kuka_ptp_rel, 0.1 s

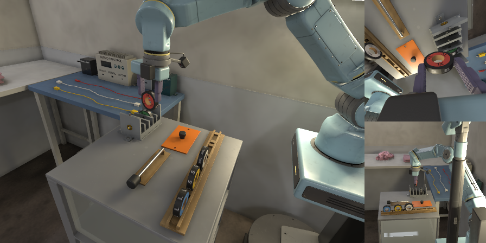R joints -17 44 20 69 -39 82 -64, 610 288 140, 0 0 -100, 98 -21 0, 53. Torso joints 515. Base. Camera 348 728 356, 33 -81 -49, -91 -41 8

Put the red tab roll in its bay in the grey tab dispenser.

PTP_REL {A1 0.07, A2 1.75, A3 0.18, A4 -2.99, A5 -1.21, A6 1.67, A7 -4.55}
GRIP(46.9)
